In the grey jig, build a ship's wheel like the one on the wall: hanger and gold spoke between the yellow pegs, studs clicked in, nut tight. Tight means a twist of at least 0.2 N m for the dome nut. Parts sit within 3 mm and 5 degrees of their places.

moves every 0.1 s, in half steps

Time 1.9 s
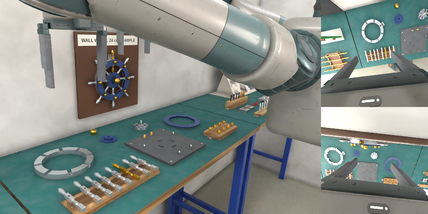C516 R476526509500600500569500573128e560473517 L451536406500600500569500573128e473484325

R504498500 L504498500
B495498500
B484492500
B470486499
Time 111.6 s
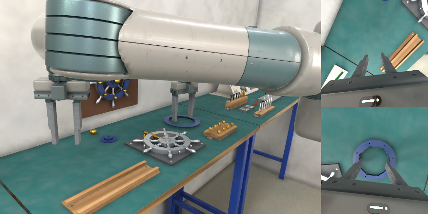C516 R531600527500600500580500560087e608506553 L440579409500600500600500508048e479505333

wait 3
L504496502
hold
hold
L504496502
hold
hold
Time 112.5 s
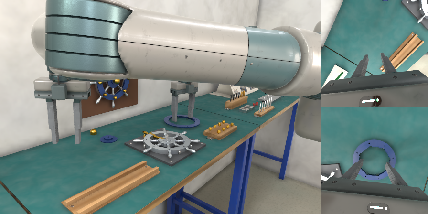C516 R531600527500600500580500560087e608506552 L440578409500600500600500508048e479505333

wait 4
R502504500
R500510498
R500516498498500500500
R502516498
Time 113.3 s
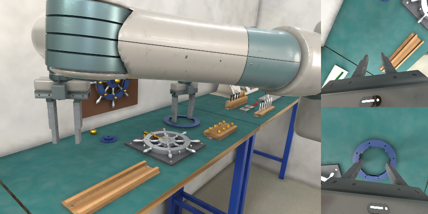C516 R531601527500600500580500560087e608507552 L440578409500600500600500508048e479505333

R502512500
R502506500500500500540
R502502500500500500540
R502498500500500500534
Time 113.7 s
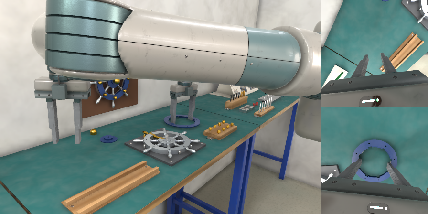C516 R531603527500600499580500560099e608508552 L440578409500600500600500508048e479505333

hold
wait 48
R502486500
R502470500
R498448490
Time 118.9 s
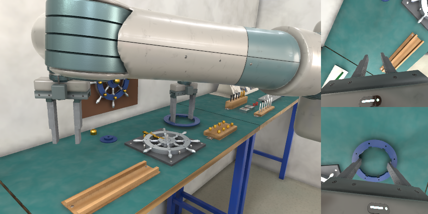C516 R531601527500600499580500560100e608508552 L440578409500600500600500508048e479505333

R495434476500502502500e488460489
R488432451500504502500
R481438427500506500500
R476452403500508500500
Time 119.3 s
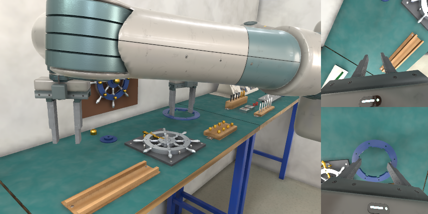C516 R528591519500600499581500558100e606501550 L440578409500600500600500508048e479505333

R471466387500508500500
R468478374500510500500
R464486366500510500500
R462492360500510500500e413494424
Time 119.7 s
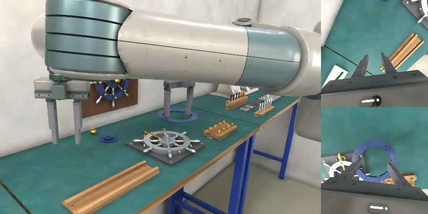C516 R522588499500600500584500554100e595498542 L440578409500600500600500508048e479505333

R463496356500510500500e414496418
R463498356500510502500e414500412
R465504356500510502500e418502408
R466512366500510502500
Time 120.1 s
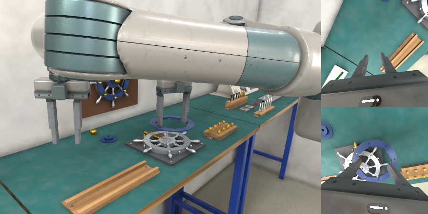C516 R515588476500600500587500549100e581497529 L440578409500600500600500508048e479505333

R470522380498510500500
R478530413
R488532447
R497522476500502502500
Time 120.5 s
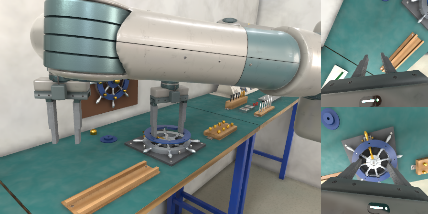C516 R511593462501600500589500545100e572500518 L440578409500600500600500508048e479505333

hold
hold
hold
R502496500
hold
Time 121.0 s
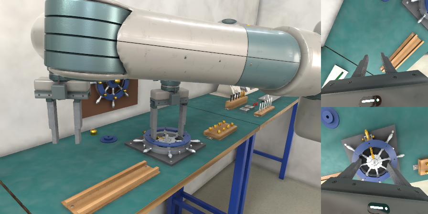C516 R511594461500600500589500545100e571501517 L440578409500600500600500508048e479505333

hold
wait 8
R502502500
R502506498
R504510498
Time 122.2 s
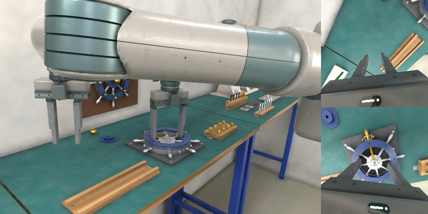C516 R511595461500600500589500545100e571502517 L440578409500600500600500508048e479505333

R504510498
R504510500
R502508500
R502506500
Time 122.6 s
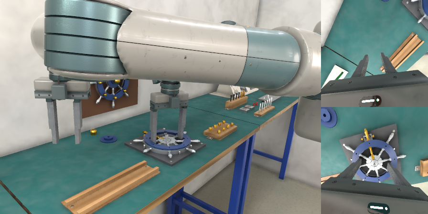C516 R511597461500600500589500545100e571503517 L440578409500600500600500508048e479505333

hold
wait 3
R502498500500500500500
hold
R502498500500500500492
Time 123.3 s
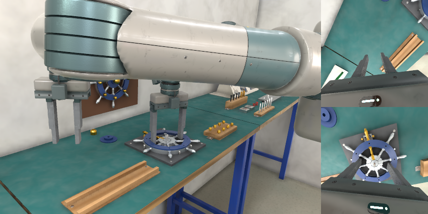C516 R511598461500600499589500545100e571504517 L440578409500600500600500508048e479505333

R504496500
R504496500
hold
R502494500
R502484500
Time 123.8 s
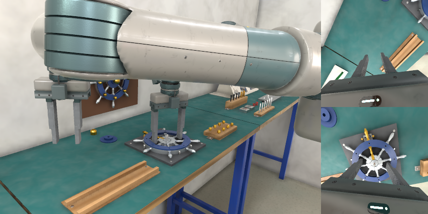C516 R511597461500600499589500545092e571504517 L440578409500600500600500508048e479505333

R502472500
R506456502
R514446505
R535446516500502500500
